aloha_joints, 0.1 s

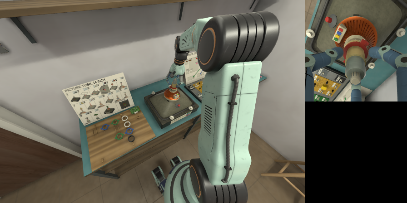R joints 25 20 89 5 63 -30, 458 -213 274, 0 1 -100, 100 4 0, 48, tips 0 -32 147, 28 16 146, -28 16 147. Torso joints 236. Base. Camera 43 175 739, 56 -29 -77, -46 -89 0
[0.443, 0.347, 1.547, 0.090, 1.105, -0.521, 0.34, 0.000, -0.032, 0.147, 0.028, 0.016, 0.146, -0.028, 0.016, 0.147, 0.236, 0.000, 0.000, 0.000]

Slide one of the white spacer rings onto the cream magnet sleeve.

[0.441, 0.312, 1.485, 0.085, 1.202, -0.522, 0.34, 0.000, -0.032, 0.147, 0.028, 0.016, 0.146, -0.028, 0.016, 0.147, 0.236, 0.000, 0.000, 0.000]
